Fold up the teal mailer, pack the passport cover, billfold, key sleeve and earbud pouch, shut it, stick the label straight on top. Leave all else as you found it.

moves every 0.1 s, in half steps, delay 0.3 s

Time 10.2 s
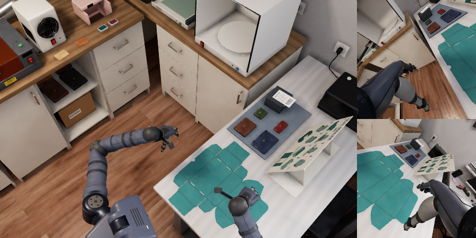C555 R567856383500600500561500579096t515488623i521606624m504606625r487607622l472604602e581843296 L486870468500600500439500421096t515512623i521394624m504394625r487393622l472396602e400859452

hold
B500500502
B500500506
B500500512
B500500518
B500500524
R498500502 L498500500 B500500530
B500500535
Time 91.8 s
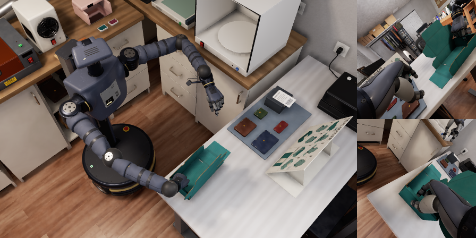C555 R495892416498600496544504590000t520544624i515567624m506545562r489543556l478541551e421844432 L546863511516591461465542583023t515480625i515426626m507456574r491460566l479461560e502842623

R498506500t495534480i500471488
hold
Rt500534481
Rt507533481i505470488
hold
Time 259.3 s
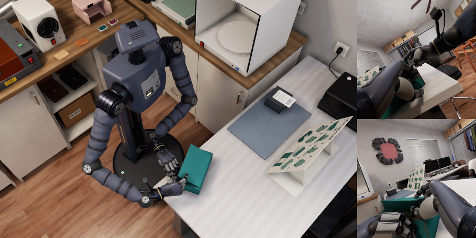C555 R503881427550532580581451468012t514528624i516568625m506544566r490540559l478541553e392862432 L486896434532570435456571555030t515476625i521431625m504430625r488430622l472428610e513874541

Rt500501500m500499504r500499503
Rt500501500i500499500m500500503r500499503l500499502 Ll501501500
Rt500501500m500500501r500500501 L497498510500502504500
Rt500501500i500499500m500500499r500501499l500501499 L491492531499504510500
R500502500500498502500t500499500i500501500m500500498r500500498l500501499 L489482551497508514500
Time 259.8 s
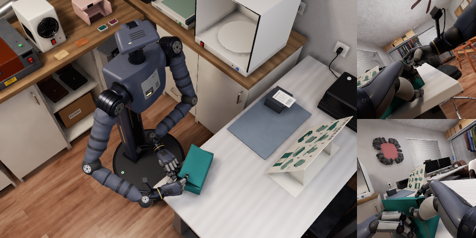C555 R502881427550533580581451469018t515525624i515571625m506543569r490541561l479540555e392862432 L486896434531570435456571555030t515476625i521431625m504430625r488430622l472428609e513874541

R494500501495494508500t500498500i500503500r500500498 L496470560495510516500
R492498501493494515500t500497500i500504500r500500499 L508458561497510516500
R490500503492498523500t499492500i500505500m500500501r500500501 L522444562497510516500e555486555
R487502505493504528500t499486500i500512500m500500503r500500502l501499502 L535436559495510516500e565478556
R487504507493506529500t499489500i499511500m500500505r500499503l501499503 L545434552494510518500e567470557
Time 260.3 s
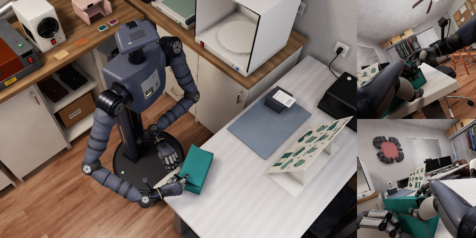C555 R502881427548535580583453471021t516523625i516574626m506543568r490541560l478540555e392861430 L484892444521571432453568556030t515476625i521431625m504430625r488430622l472428610e518875550

R487508509491506527500i499509499r500499503l501499503 L558438544496510518500
R487512507490506521500m500500503r500499503l500500502 L571442533497510516500
R487516507488504517500l500500502 L578446527497510516500
R489518507487504515500i498499500m500500501r500500502 L580446526497508516500
R491518505487504511500i498497500 L566454520497508514500
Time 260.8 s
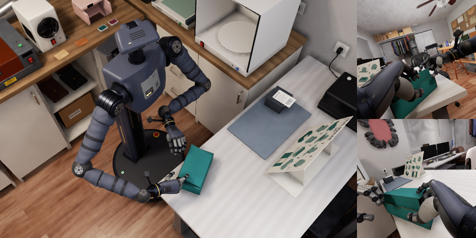C555 R498882428539552576592472472041t515510625i516589625m506543572r490540563l479539558e385849422 L494876459503570429448562558030t515476625i521431625m504430625r488430622l472428610e535868566

R494516501491502505500i498495501 L535474511497504508500
R498514500496502504500i498493501
R498512500i499493501
R498510500i499493500
Ri499493500
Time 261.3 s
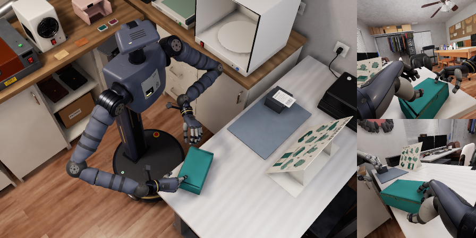C555 R496887430536563569593479471044t515509625i515592625m506543574r490540566l479539560e381842419 L511863465489567427445557560030t515476625i521431625m504430625r488430622l472428610e550854580

hold
Ri499492500
L500500498
Ri499491500
hold
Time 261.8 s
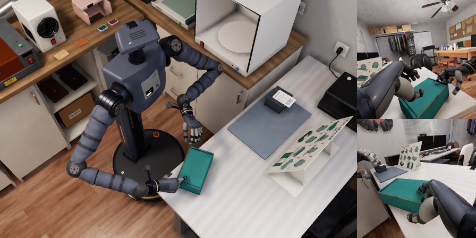C555 R496888429536564568593479470042t515509625i515589625m506543574r490540566l479539560e381842420 L511863465490567427444557560030t515476625i521431625m504430625r488430622l472428610e550854580

Ri499491500
Ri499490500
R498496500
R496474496
R497452488i499494500e494460479
R498436476i500502500e494452475
R498442474i501505500e496462482
R499468486e499482492
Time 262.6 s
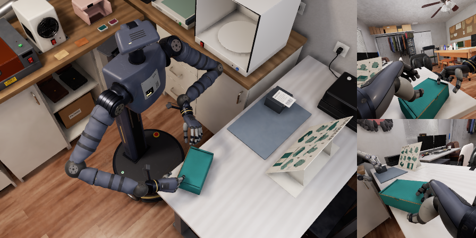C555 R495884429536564568593480470037t515509625i514579625m506543574r490540566l479539560e381841419 L511863465490567427444557560030t515476625i521431625m504430625r488430622l472428610e550854580

Re500496498
hold
Ri500501500
B500500498
B502500489
B505500474
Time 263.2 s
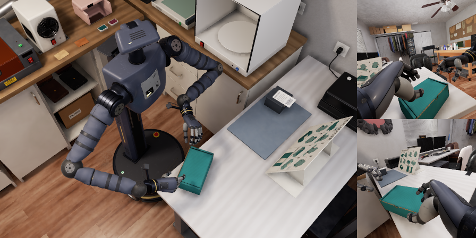C555 R495875425535564568593480470039t515509625i515584625m506543574r490540566l479539560e380833415 L511863465490567427444557560030t515476625i521431625m504430625r488430622l472428610e550854580

R498500498 B508500458
B509500446
L498500498 B511499437
L496500500500502500500 B512499432
R498500500 B513499430
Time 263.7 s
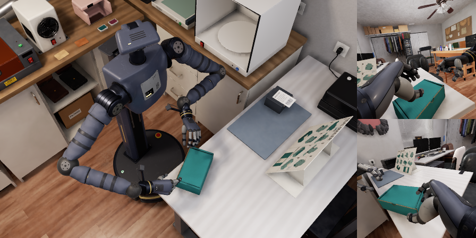C555 R488875420540564565591480464040t515509625i515584625m506543574r490540566l479539560e373833418 L507863459484567427449557564030t515476625i521431625m504430625r488430622l472428610e555854571

B512499432
B512499436
R500500502 B510499445
B508500456
B505500470
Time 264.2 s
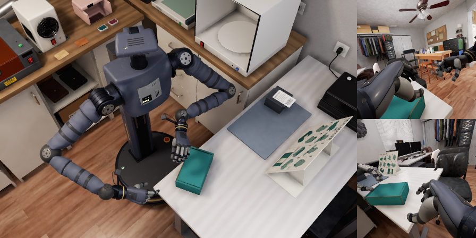C555 R462875407555564553579480442040t515509625i515584625m506543574r490540566l479539560e350833435 L490863440466567434467557575030t515476625i521431625m504430625r488430622l472428610e565854536

R504498502 L502498502 B503500484
L504498502500498500500
hold
R502500500
hold
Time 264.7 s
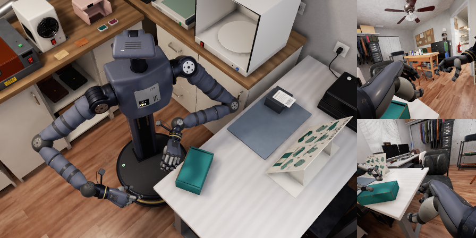C555 R446875403563564544569480431040t515509625i515584625m506543574r490540566l479539560e339833447 L478863431457567440479557579030t515476625i521431625m504430625r488430622l472428610e567854515

hold
hold
L500498500
L502492496496500502500
L503480490491500505500
L505468486487502509500
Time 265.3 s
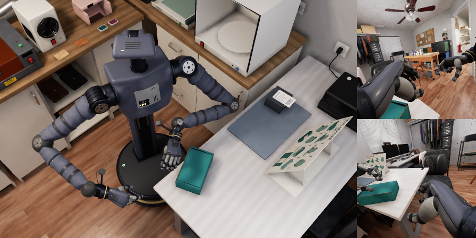C555 R446875403563564544569480431040t515509625i515584625m506543574r490540566l479539560e340833447 L479863431457567440478557579030t515476625i521431625m504430625r488430622l472428610e567854515

L508456483483504512500e501504514
L510446479477504514500e498508518
L514436479472506515500e500506518
L518430482470510515500e502506522
L521428486469512511500e500506524
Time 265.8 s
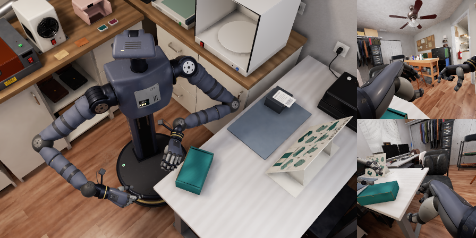C555 R446875403563564544569480431040t515509625i515584625m506543574r490540566l479539560e340833447 L480856428452558434476563574030t515476625i521431625m504430625r488430622l472428610e567854517

L523430492469514507500e500506526
L526434498470518503500
L530446503472518497500
L533460507479518490500
L539476510486520483500
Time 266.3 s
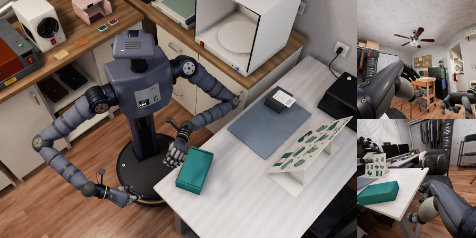C555 R446875403563564544569480431040t515509625i515584625m506543574r490540566l479539560e340833447 L484836423440533427474578557030t515476625i521431625m504430625r488430622l472428610e567855522

L545496508494518475500
L556518507505512470500e503500536
L568534504515506467500e503498536
L584550502525498464500e503498536
L604562504536490463500e503494536
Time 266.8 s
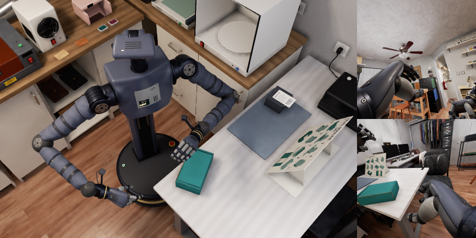C555 R446875403563564544569480431040t515509625i515584625m506543574r490540566l479539560e340833447 L494827425431530434495589546030t515476625i521431625m504430625r488430622l472428610e568856531

L624568510543482466500e503492536
L639566517549472470500e505492537
L652562526551462473500e505490535
L661556539550454477500e503490532
L664546554550448481500e503490530
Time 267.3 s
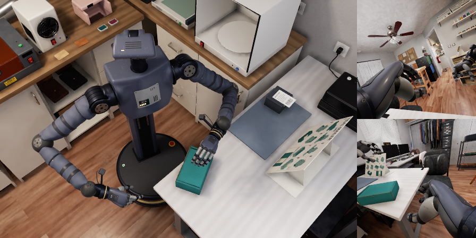C555 R446875403563564544569480431040t515509625i515584625m506543574r490540566l479539560e340833447 L521843427449566445518571568030t515476625i521431625m504430625r488430622l472428610e568855542

L659534565548444484500e504488526
L650524574543442488500e504488524
L635514581537442491500e504488524
L619504583531442493500e502490520
L603498582527446494500e502490518
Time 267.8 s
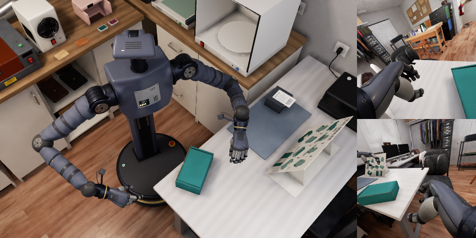C555 R447875403563564544569480431040t515509625i515584625m506543574r490540566l479539560e340833447 L566858441484594470490529595030t515476625i521431625m504430625r488430622l472428610e569852551

L583496576522452496500e503490514
L566492566516460496500e503492512
L549492553512468497500e503492508
L532494539510476499500e504494504
L518496524506486499500
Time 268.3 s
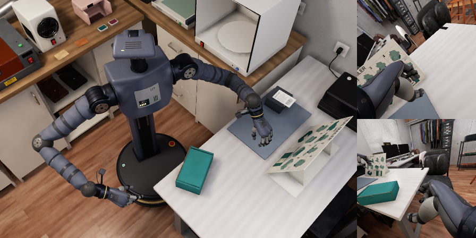C555 R447875403563564544569480431040t515509625i515584625m506543574r490540566l479539560e340833447 L598859464498600493442505581030t515476625i521431625m504430625r488430622l472428610e569850557

L507498509504494498500
hold
hold
hold
hold
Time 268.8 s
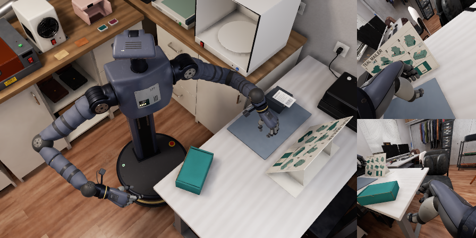C555 R447875403563564544569480431040t515509625i515584625m506543574r490540566l479539560e340833447 L607858474500600500427500568030t515476625i521431625m504430625r488430622l472428610e570849559

hold
L498500498
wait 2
R506500501i500499500 L503500506
R532500499504494504500t500504500i500495500 L529502537505500507500t500505500i500495500m500495500r500495500l500495500
R562498498507486507500 L556506570511500513500
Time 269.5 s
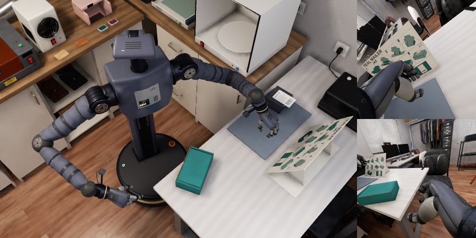C555 R447875403563564544569480431040t515509625i515584625m506543574r490540566l479539560e340833447 L607858474500600500427500568030t515476625i521431625m504430625r488430622l472428610e570848558

R577496495509484509500i500495500 L571508583513500515500
R579498495511484509500t500503500i500496500 L570510585515500515500
R577498495509484509500t500503500 L568508585515500515500
R575498497509486509500t500503500 L568506585515500513500
R575496497509486509500i500497500 L568506585515500513500
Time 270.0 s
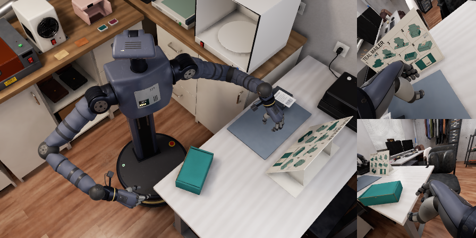C555 R458875403556564552576486436034t515513625i515580625m506543574r490540566l479539560e348839439 L617859487492599507427490568039t515480625i521426625m504426626r487426622l472424610e570845563

R577496497509484509500t501512498i501487498m500500498r500501498l500500498 L568508585515500513500
R579498497509484509500t500504500i500496500m500500501r500501500l500499500 L565510580515500513500
R577500497509486509500t499500500i500503500m500500501r500500501l500500501 L559514574513498511500
R577498497509486509500t499495501l500500501 L556522572507498507500
R577498497507484509500e596490465 L554528569
